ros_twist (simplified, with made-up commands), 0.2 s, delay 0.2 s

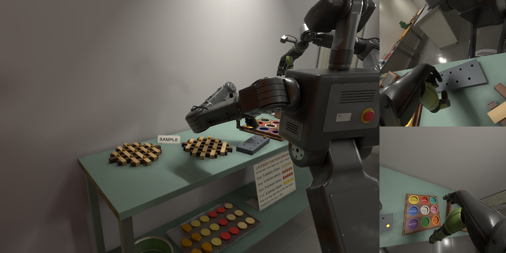R 463 -104 328, 1 0 -100, 100 0 1, 96, tips 15 -12 123, 21 106 124, 4 106 125, -13 107 122, -28 104 102. L 407 110 69, 0 -1 -100, 54 84 -1, 14, tips 17 -27 107, 17 -67 108, 6 -44 74, -10 -40 66, -21 -39 59. Base. Camera -663 638 484, 92 -21 -32, -22 -98 0

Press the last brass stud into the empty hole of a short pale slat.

right_twist: {linear: {x: 0.000, y: -0.002, z: 0.000}, angular: {x: 0.00, y: 0.00, z: 0.00}}
right_gripper: {position: 0.096}
right_thumb: {thumb_x: 0.000, thumb_y: 0.000, thumb_z: 0.000}
right_index: {index_x: 0.000, index_y: 0.000, index_z: 0.000}
right_middle: {middle_x: 0.000, middle_y: 0.000, middle_z: 0.000}
right_ring: {ring_x: 0.000, ring_y: 0.000, ring_z: 0.000}
right_little: {little_x: 0.000, little_y: 0.000, little_z: 0.000}
left_twist: {linear: {x: -0.004, y: -0.186, z: -0.043}, angular: {x: 0.06, y: 0.02, z: -0.58}}
left_gripper: {position: 0.014}
left_thumb: {thumb_x: 0.000, thumb_y: 0.000, thumb_z: 0.000}
left_index: {index_x: 0.000, index_y: 0.000, index_z: 0.000}
left_middle: {middle_x: 0.000, middle_y: 0.000, middle_z: 0.000}
left_ring: {ring_x: 0.000, ring_y: 0.000, ring_z: 0.000}
left_little: {little_x: 0.000, little_y: 0.000, little_z: 0.000}
cmd_vel: {linear: {x: 0.000, y: 0.000}, angular: {z: 0.00}}
